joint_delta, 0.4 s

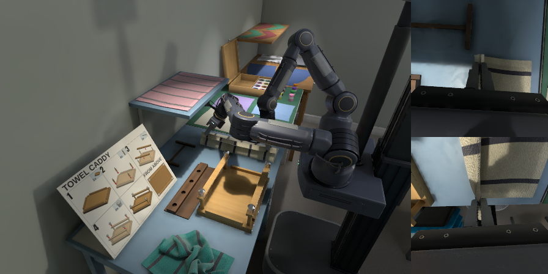R joints -19 45 14 113 -27 43 55, 330 0 87, -17 8 -98, 1 -100 -8, 5. L joints 7 81 59 71 -110 72 67, 656 2 86, 50 7 -86, 0 -100 -8, 3. Torso joints 498. Base. Camera 188 1044 794, 35 -76 -54, -91 -42 0

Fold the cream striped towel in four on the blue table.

R616459527557513440399502 L407536472411493556481497 T499 B500500500
